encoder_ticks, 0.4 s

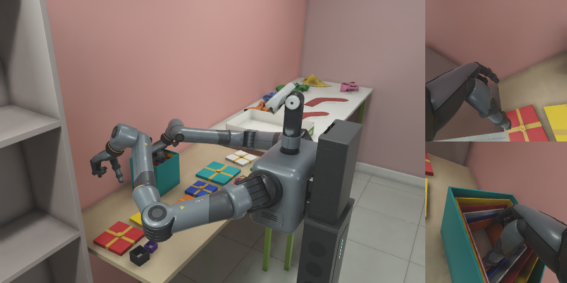R joints 63 35 -49 77 63 -61 9, 722 -47 852, 3 4 -100, 78 62 5, 58, tips 15 -8 123, 27 89 126, 6 44 75, -13 40 67. L joints 53 68 -31 106 57 -89 53, 640 301 993, 0 0 -100, -97 -23 0, 62, tips 14 14 121, 27 -85 126, 6 -44 75, -13 -40 67. Torso joints 516. Base. Camera -346 1114 1698, 49 -77 -42, -84 -54 1
2768,2445,1496,2927,2762,1354,2153,58,15,-8,123,27,89,126,6,44,75,-13,40,67,2654,2819,1694,3253,2695,1033,2646,62,14,14,121,27,-85,126,6,-44,75,-13,-40,67,516,0,0,2048

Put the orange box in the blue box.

2768,2443,1496,2924,2763,1355,2151,77,13,-22,118,29,101,124,6,44,75,-13,40,66,2654,2819,1694,3253,2695,1033,2647,63,14,14,122,27,-86,126,6,-44,75,-13,-40,67,516,0,0,2048
